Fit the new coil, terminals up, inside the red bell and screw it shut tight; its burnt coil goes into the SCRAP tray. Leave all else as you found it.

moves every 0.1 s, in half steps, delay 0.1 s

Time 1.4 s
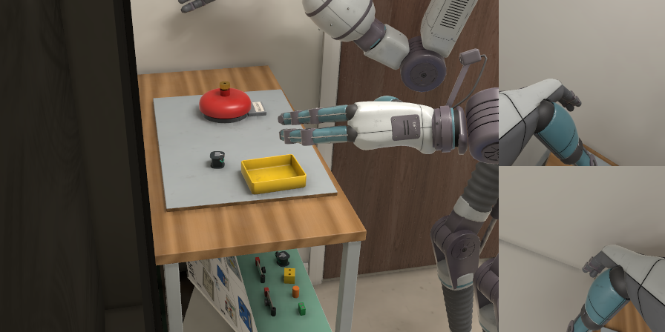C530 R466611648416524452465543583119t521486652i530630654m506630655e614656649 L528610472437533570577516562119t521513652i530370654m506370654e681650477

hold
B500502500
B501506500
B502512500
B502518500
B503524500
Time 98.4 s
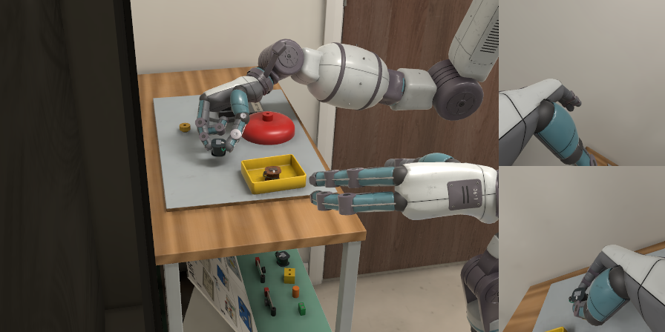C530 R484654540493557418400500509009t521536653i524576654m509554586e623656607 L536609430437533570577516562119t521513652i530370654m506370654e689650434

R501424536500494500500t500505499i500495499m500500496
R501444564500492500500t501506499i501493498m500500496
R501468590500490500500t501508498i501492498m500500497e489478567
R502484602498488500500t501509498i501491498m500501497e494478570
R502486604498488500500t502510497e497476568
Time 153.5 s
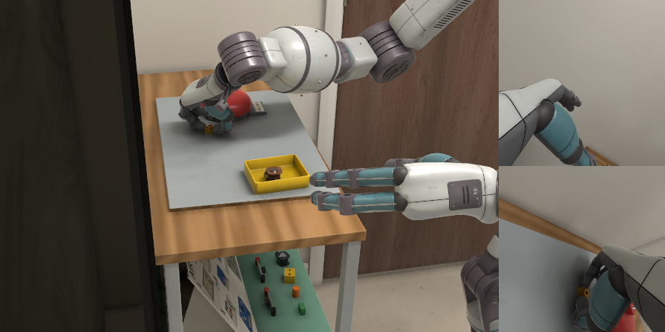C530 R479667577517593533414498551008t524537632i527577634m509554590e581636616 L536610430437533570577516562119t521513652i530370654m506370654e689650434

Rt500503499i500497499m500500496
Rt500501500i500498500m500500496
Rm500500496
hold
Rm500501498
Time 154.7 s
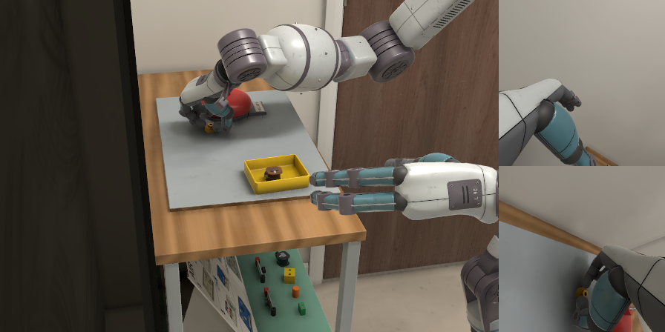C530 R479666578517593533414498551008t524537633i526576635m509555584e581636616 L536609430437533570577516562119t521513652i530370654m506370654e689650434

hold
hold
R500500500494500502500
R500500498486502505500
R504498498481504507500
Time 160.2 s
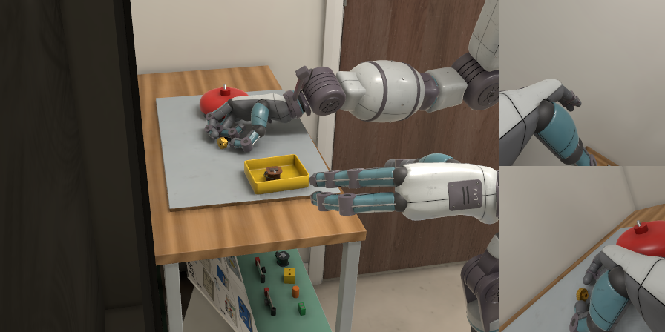C530 R486665556444549433423499564022t524529634i526587635m508555589e642655620 L536610430437533570577516562119t521513652i530370654m506370654e689650434

R498476500515502485500m500499503
R500474498519504484500
R500474496524504480500
R500480498522504480500e447492506
R500486498519502484500
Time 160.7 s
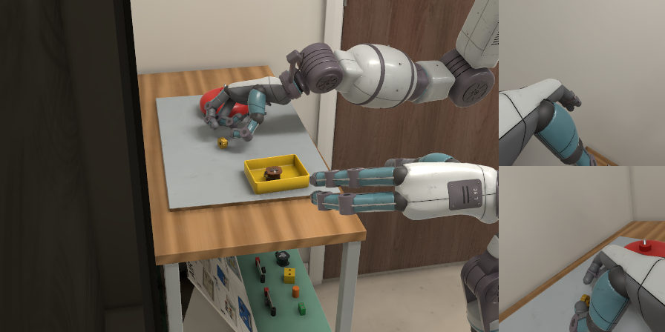C530 R486659557450567444425500566022t524528634i525587635m508554593e633654621 L536610430437533570577516562119t521513652i530370654m506370654e689650434

R500496500
R498496500504500496500
hold
hold
R500500500
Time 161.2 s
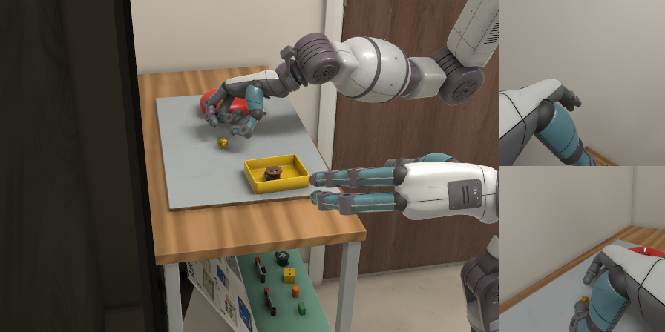C530 R486658557454573450426500567022t524528634i525587635m508554593e626653622 L536610430437533570577516562119t521513652i530370654m506370654e689650434

Rt500498504i499505506
Rt500487514i497517516
Rt500473519i497532517
Rt497464513i498531510
Rt499473504i500522501
Rt498486499
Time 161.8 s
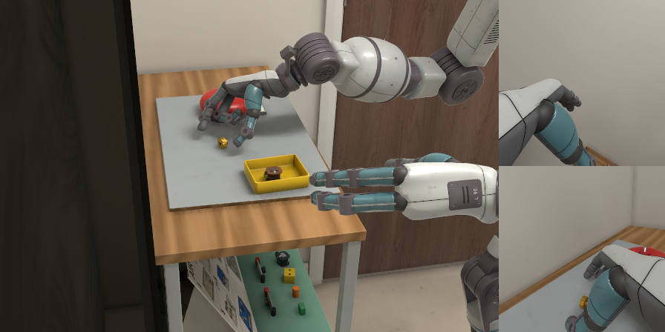C530 R486658557454573450426500567065t524502653i521620654m508554593e626653622 L536610430437533570577516562119t521513652i530370654m506370654e689650434

Rt499494499
Ri500502500
hold
hold
hold
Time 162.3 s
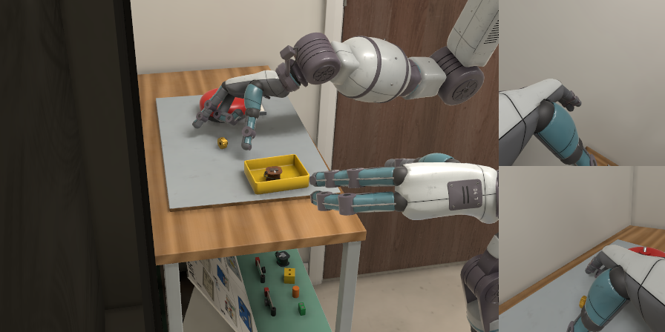C530 R486658557454573450426500567086t521486652i522630652m508554593e626653622 L536610430437533570577516562119t521513652i530370654m506370654e689650434

R500500498504502494500t500506502i500498501
R498498498511504491500t500509502i500495502
R496494496515504487500t500512501i500492502
R498496496517504483500t500512500i500490501
R498494494520504482500t500509499i500491500
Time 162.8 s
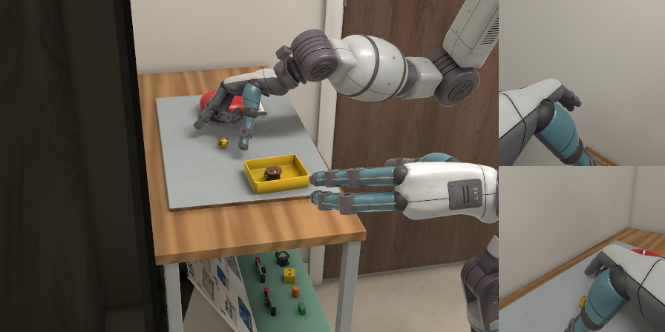C530 R486658557458579456427500569073t522495654i522624655m508554593e622653620 L536610430437533570577516562119t521513652i530370654m506370654e689650434

R498496494522504480500t500509500i500492499
R496494496522506478500t500509500i500492499
R496496494522506476500t500510500i500491500e434484473
R495496494524506474500t500511500i500490500
R494498496524506474500t500510500i500490500
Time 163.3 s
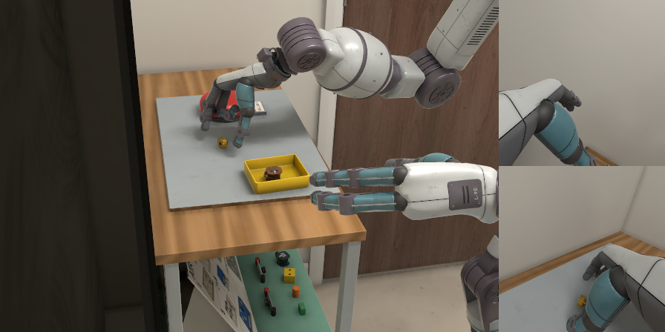C530 R486658556472592474431500573050t522511653i522608655m508554593e608650613 L536610430437533570577516562119t521513652i530370654m506370654e689650434

R496498494524506472500t500510500i500489500
R496500494524506472500t500508500i500489500
R495500492522506474500t500499500i500498500
R495502494522504474500t500504499i500494499m500500498
R494502496520504476500t499500500i500497500m500501500e460486449
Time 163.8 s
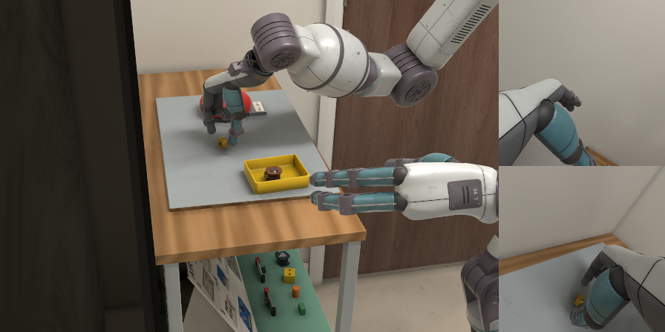C530 R486658556495600496436500577030t522523653i522594655m508554593e591645603 L536610430437533570577516562119t521513652i530370654m506370654e689650434

R492502497518504479500t500499500i500499500e491506407
R496506496516504481500t500505500i500495500m500500499e519518367
R498506494518506479500t500502500i500499500m500500501e519510361
R498508496520506478500t500504500i500496500m500499500e508496378
R496510498518504479500t500499500i500501500m500500501e500488404
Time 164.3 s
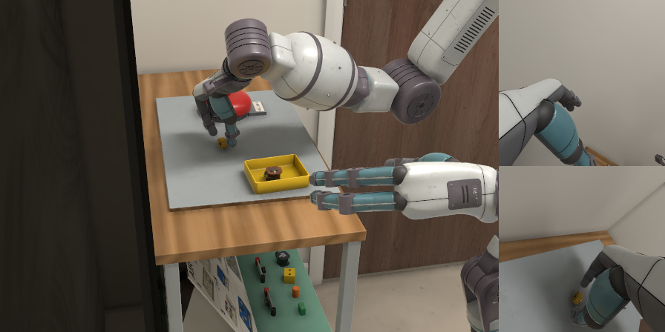C530 R485658556516598511440501580025t521526653i522589655m509554592e588645577 L536609430437533570577516562119t521513652i530370654m506370654e689650434

R496508498515504483500e496484423
R496506500515504485500t500499500e495482437
R498506498511502487500e495486457
R500510498506500495500
R500512500
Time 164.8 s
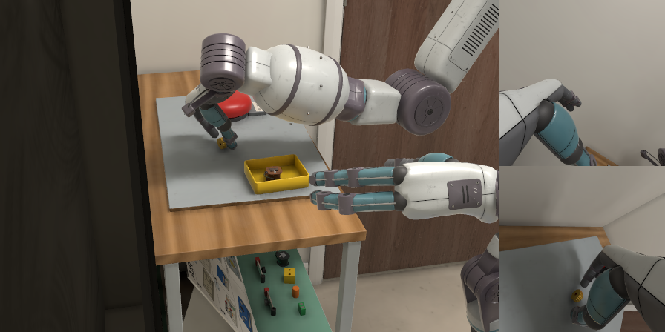C530 R485660556534591522443501582026t521526653i522590655m509554593e586641557 L536610430437533570577516562119t521513652i530370654m506370654e689650434

R500512502e501504510
R500506502500500500500e499502510
Re500500506
hold
R500500500
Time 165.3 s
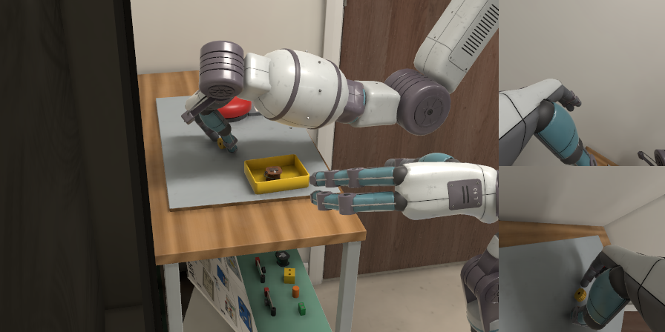C530 R485662556534591523443500582026t521526653i522590655m509554593e586641558 L536609430437533570577516562119t521513652i530370654m506370654e689650434

hold
R498500500t500503500i500498500
R496500500500504500500t500505500i500496500
R494502500500506500500t500505500i500496500
R496502500500504500500t500504500i500496500
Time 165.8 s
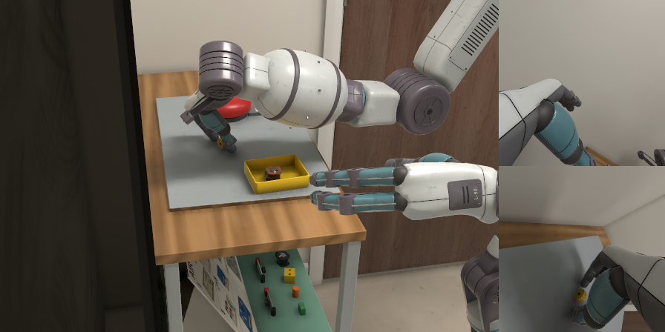C530 R485662556534591523444500583023t521528653i522588655m509554593e586641558 L536609430437533570577516562119t521513652i530370654m506370654e689650434

R498502500500502500500t500504500i500496500
R500500502t500504500i501495500
Rt500504500i501495500
Rt500504500i501495500
Rt500504500i500495500
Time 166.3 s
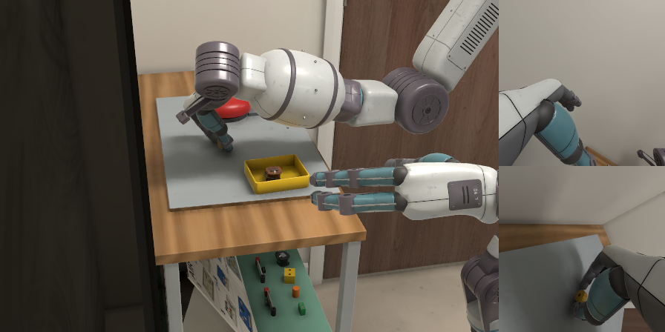C530 R484662556534591522446500584014t522534653i523583655m509554593e585640557 L536610430437533570577516562119t521513652i530370654m506370654e689650434

Rt500504500i501495500
Rt500504500i501494500
Rt500501499i501497499
Rt500506498i501492497m500500498
Rt501511497i502487496m500499496e505500492
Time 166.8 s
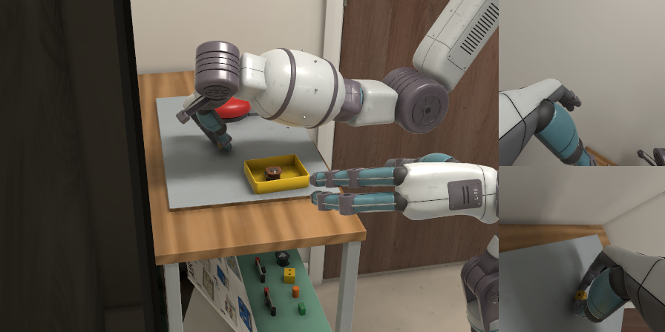C530 R484662556534591522446500584009t522538653i523580656m509554593e585640557 L536610430437533570577516562119t521513652i530370654m506370654e689650434

Rt501512497
Rt501509498i501490498m500500496
Rt501506499i501494499m500500496
R502498500498500502500t501505499i500495499m500500496
R502492500493500507500m500500496e507508511
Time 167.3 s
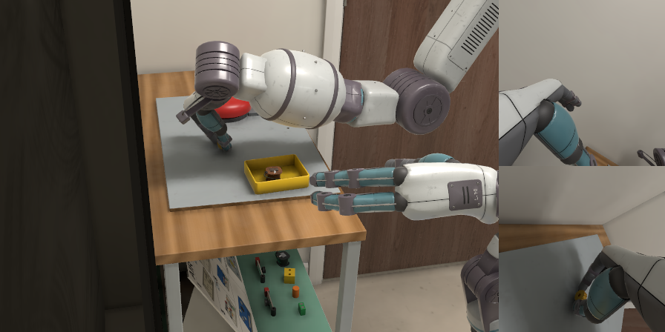C530 R484662556534591522446500584007t521538653i524578655m509554587e586640556 L536610430437533570577516562119t521513652i530370654m506370654e689650434

R502484502491502513500m500500496e510512523
R504478504489502517500e514514527
R505474506486502519500m500501497e518516526
R505474508484500521500e522518528
R505474512484500523500m500501498e528520522
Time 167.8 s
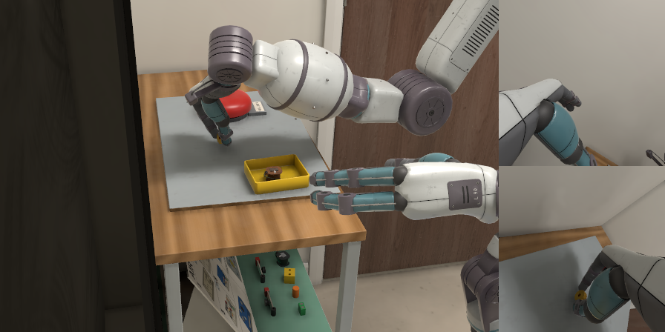C530 R485658557522597514447500585008t522538653i523578655m509554582e589643562 L536609430437533570577516562119t521513652i530370654m506370654e689650434

R504474520484502525500t501507498i501493498e530520524
R506474527482502525500t501506498i501495498e531522533
R507472535480502526500e537524533
R507470539480502528500t501507498i501493498e544524528
R508472545482502529500t501508498i501492498m500501499
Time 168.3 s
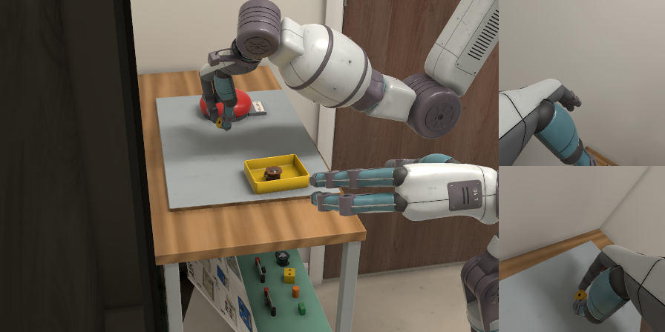C530 R485650562496600495447502585008t522538653i524579654m509555580e600651571 L536610430437533570577516562119t521513652i530370654m506370654e689650434

R508474549482502529500t501509498i501490498e550522532
R508476553479502530500t501511497i501489497e548522554
R508476555479502530500t502512497i502488497e548520576
R507480557479502530500t502513497i502487496e549516584
R505480559477502530500e555512587
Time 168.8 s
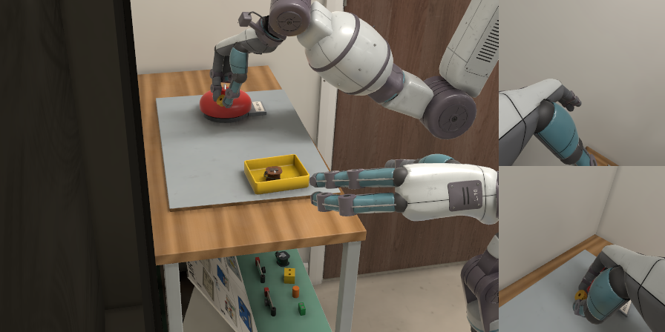C530 R486643573472594480447502585008t522539653i523578655m509556579e611655582 L536610430437533570577516562119t521513652i530370654m506370654e689650434

R507488557477502530500e561510589
R507490557479502530500e565506588
R508496555482502529500e569502586
R506500553482500529500e570498574
R506508551480500528500e575500546
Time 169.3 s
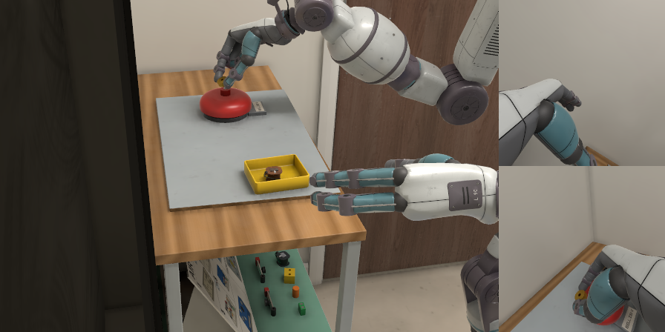C530 R487639588447577464447504585008t522539653i523578654m509556579e627657605 L536610430437533570577516562119t521513652i530370654m506370654e689650434

R506514547480502526500e575504520
R505514541484502525500e568502507
R505516537486502523500e559500511
R503516532486502523500e552494526
R504516526486502521500t502511497i502489497e546492532
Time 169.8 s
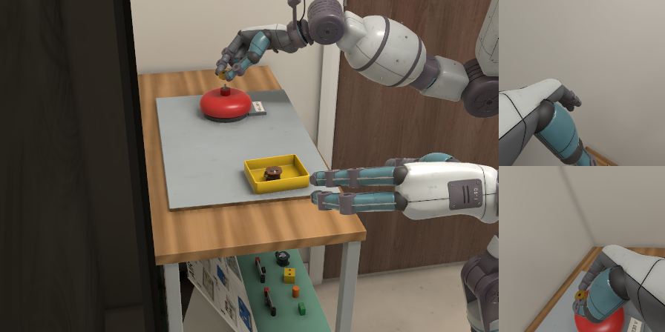C530 R488641600431554452446505584008t522539653i523578654m509556579e647657615 L536610430437533570577516562119t521513652i530370654m506370654e689650434

R503510516487502517500t501508498i501492498m500500499e535496513
R501508508491502513500t501505499i501495499
R500504502m500499500
hold
R500500500500500500500m500500501
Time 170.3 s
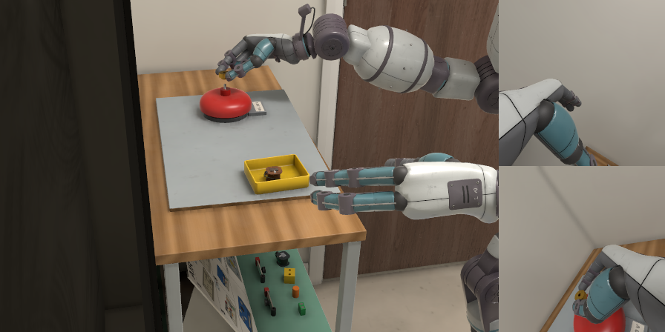C530 R488643603424541449446505584009t522538653i524578655m509556578e652656616 L536610430437533570577516562119t521513652i530370654m506370654e689650434

hold
R502502500
R502504494
R503506490
R501508490
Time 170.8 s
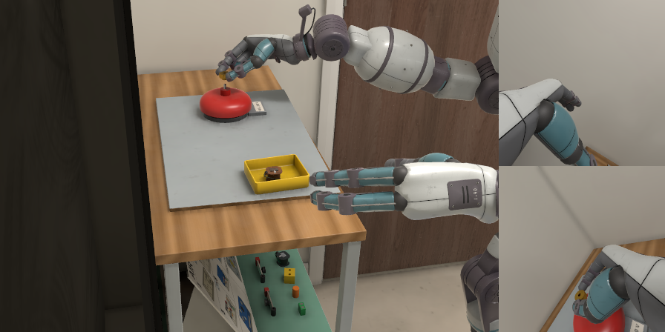C530 R488643602424541449446505584009t522538653i524578655m509556579e653656616 L536610430437533570577516562119t521513652i530370654m506370654e689650434

R500508494
R500506498
hold
hold
hold
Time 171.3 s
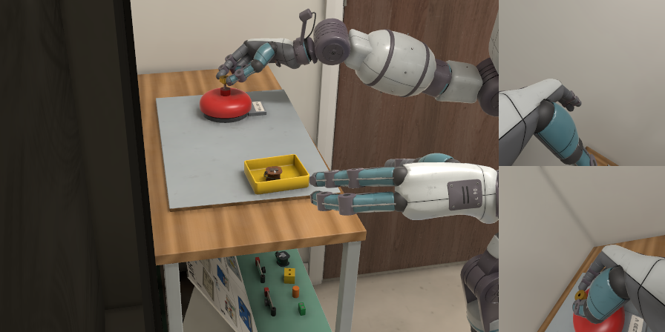C530 R488645601424541449446505584009t522538653i524578655m509556579e653657614 L536610430437533570577516562119t521513652i530370654m506370654e689650434

hold
R500502498e501496510
R500506498e503494518
R500506500
R500508502
R500506500
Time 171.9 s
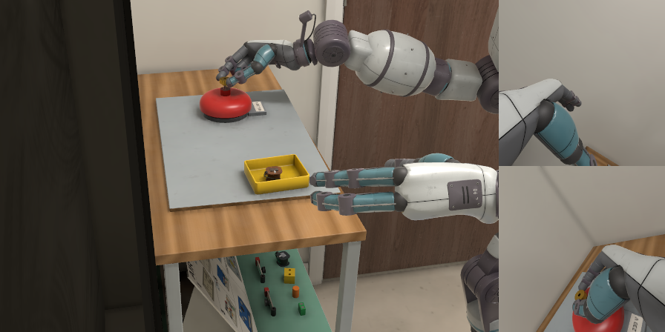C530 R488646601424541449446505584009t522538653i524578655m509556579e654656616 L536610430437533570577516562119t521513652i530370654m506370654e689650434

hold
R500502500
hold
hold
hold
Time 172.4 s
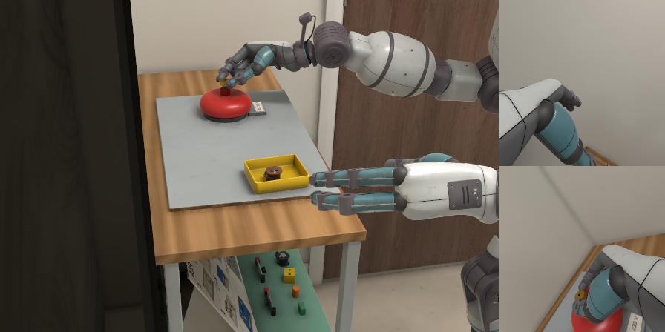C530 R488646601424541449446505584009t522538653i524578655m509556579e654656616 L536610430437533570577516562119t521513652i530370654m506370654e689650434

R500502500
R500506500
R500506500
R500506500
hold
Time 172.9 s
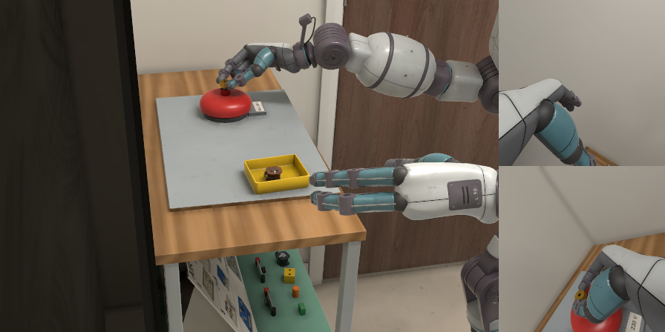C530 R488647601424541449446505584009t522538653i524578655m509556579e654656616 L536610430437533570577516562119t521513652i530370654m506370654e689650434

hold
Rt502507498i500493498
Rt502508498i501492498
Rt501507498i500494498
Rt500502500i500498500
R500500498t499499500i500501500
Rt500499500
Rt500499500i500501500
R500500500500502500500t500498500
R500498500t500497500i500503500
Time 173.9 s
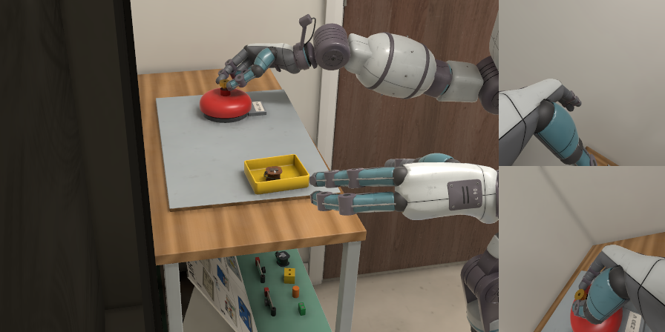C530 R488648601424541449446505584011t522537653i523580655m509556579e654656616 L536610430437533570577516562119t521513652i530370654m506370654e689650434

R500490500502500496500t500493500i500507500m500499504
R498484500505498492500t500491500i499510499m500500507
R498476500509498487500t499489500i498510500m500500507
R496470498514498479500m500500507e455490538
R494464496516498473500i499503500m500499506e434486543
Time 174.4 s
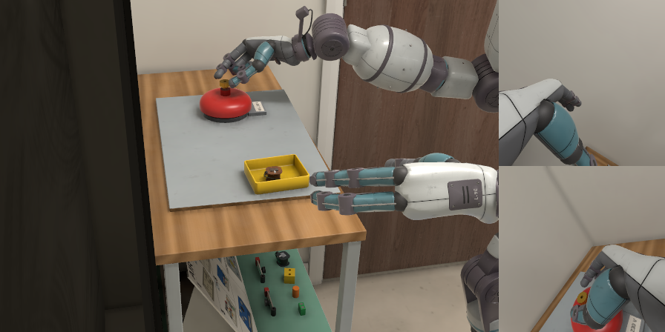C530 R488644601428549452447505584027t521526653i522592655m509555586e651656618 L536609430437533570577516562119t521513652i530370654m506370654e689650434

R494466496519500469500m500499505e423484540
R494470496521500468500
R496474496521498468500m500500502
R496480498516498471500
R496486498514498479500
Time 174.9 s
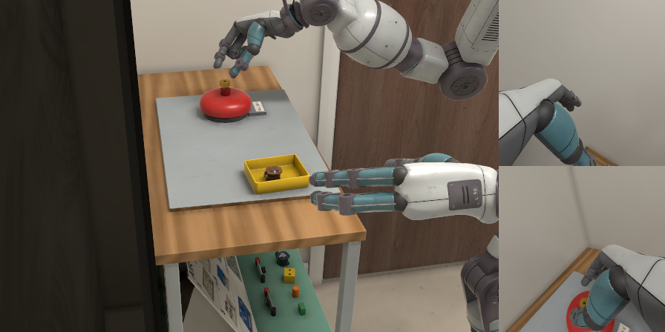C530 R488637600445574462448505585031t521523653i522593655m509554593e632652627 L536610430437533570577516562119t521513652i530370654m506370654e689650434

R498494498509500489500
R500498498502500494500
hold
hold
hold
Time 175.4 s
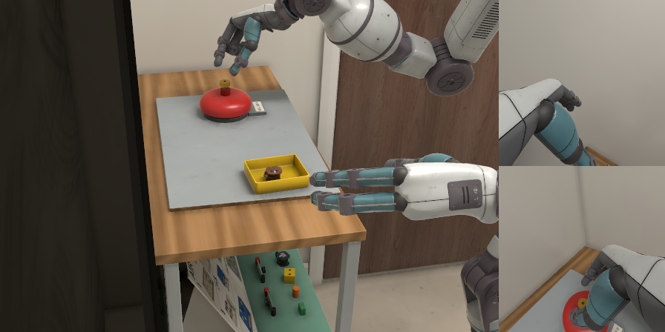C530 R488636600451580466448505586031t521523653i522593655m509554593e623650628 L536610430437533570577516562119t521513652i530370654m506370654e689650434

Rt500496501i501505501m499500505
Rt500485502i501516502m498507527
Rt500474501i508528501m498534552
Rt501472499i511529498m501563553
Rt501478497m504566532
Rm501539508
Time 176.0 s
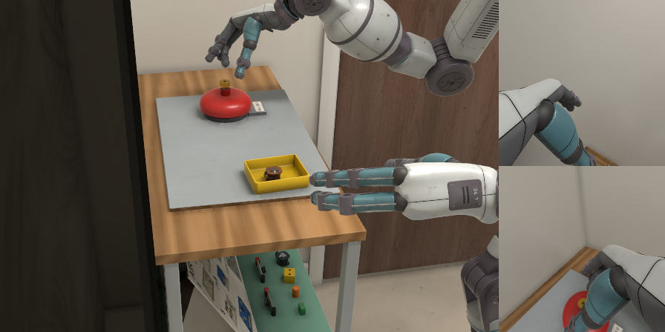C530 R488636600451580466448505585098t521494654i531625655m508599652e623650628 L536610430437533570577516562119t521513652i530370654m506370654e689650434

Rm501519499
hold
Rm500505500
hold
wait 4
R498500500504500494500t499506501i500499500m500499500
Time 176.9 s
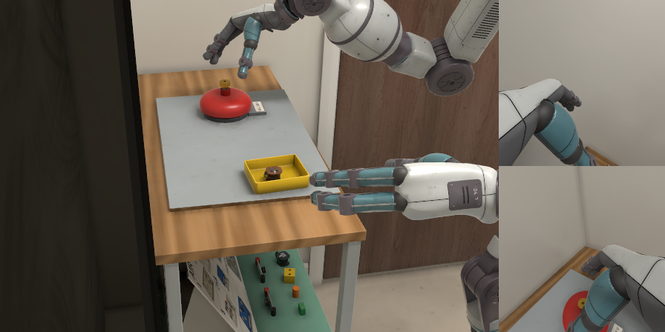C530 R488636600451580466448505586119t522486652i533629654m510630654e623650628 L536610430437533570577516562119t521513652i530370654m506370654e689650434

R496498498509502489500t499509501i500496500m500495500
R494498498512504481500t500511501i500493500m500492500
R492498495516504473500t500511500i500491500m500490500e430478502
R492496495519504469500t500511500i500490500m500490500e417472503
R492494495521506468500t500511500i500490500m500489500e414468497
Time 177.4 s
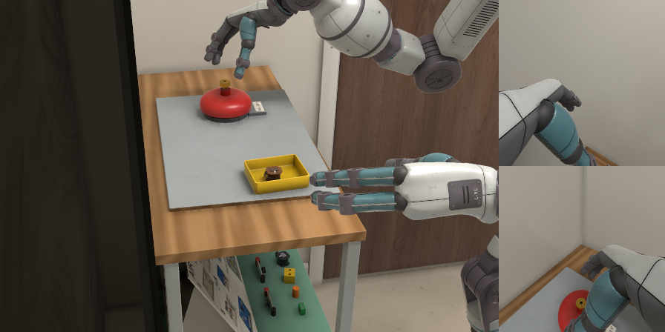C530 R487636600464590476452504587099t522500653i533619654m509621654e609645629 L536609430437533570577516562119t521513652i530370654m506370654e689650434

R490496495521506466500t500510500i500490500m500489500e414468491
R488492495519504469500t500511500i501490500m500489500e421472480
R486494497514502479500t500511500i501489500m500489500e454506424
R490494497509502489500t500510500i500489500m500489500e485538362
R502502496507502489500t500502500i500494500m500489500e501542340
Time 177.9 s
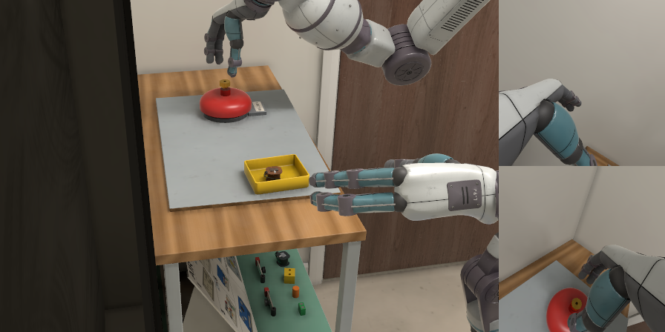C530 R485635601486599491457502590069t521515653i534604654m509605654e594642621 L535610430437533570577516562119t521513652i530370654m506370654e689650434

R508508497509502487500t500501500i500495500m500495500e499522390
R502504498509502491500t500502500i500496500m500496500e492504451
R498502502507502493500e488496479
R496504502507502491500i500499500m500497500e487498465
R496498500507494491500t499500500i500499500m499500500e492500455
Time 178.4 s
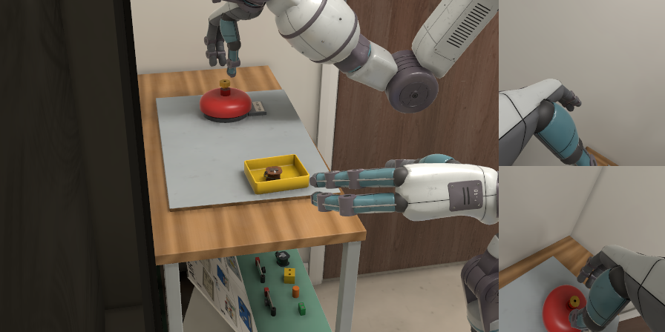C530 R486636600496600497459501591053t522521653i534595654m509594654e591647595 L536610430437533570577516562119t521513652i530370654m506370654e689650434

R500500496504458494500t500502500m500499500
R500500498502422500500t500501500m500501500
R502500506502404502500
R501498508500400504500
R502498504498398504500
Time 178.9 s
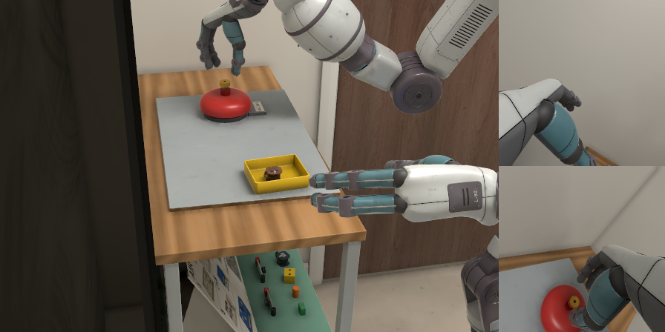C530 R486636600501600501421500561051t521522653i534594654m509594654e597648602 L536610429437532570577516562119t521513652i530370654m506370654e689650434

R500500500496398502500
R500498500496400502500
R500498500496400502500
R500498502496398502500e486460579
R500498502496398502500
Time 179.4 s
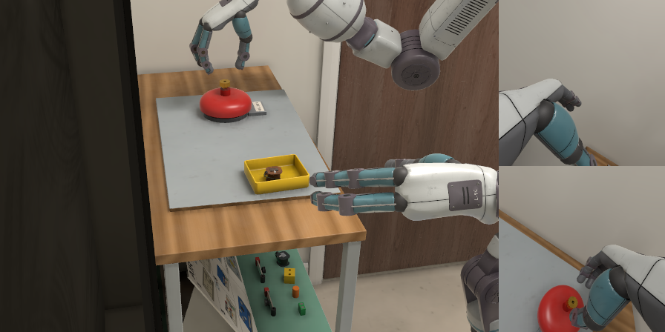C530 R486636600501600502407501463052t521522653i534594654m509594654e601641631 L536610430437533570577516562119t521513652i530370654m506370654e689650434

R498498500496400502500e457450555
R498498500496406502500
R500498500496440500500
R500498500
hold
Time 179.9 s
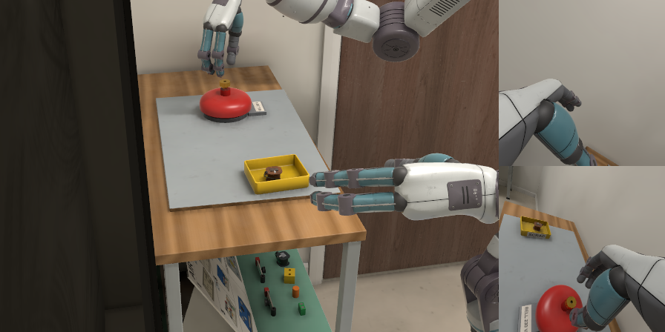C530 R486636600499600501455500411052t521522653i534594654m509594654e592631641 L535610430437533570577516562119t521513652i530370654m506370654e689650434

hold
hold
hold
R500508500t500503500i500497500m500497500
R502514500t500506500i500494500m500493500
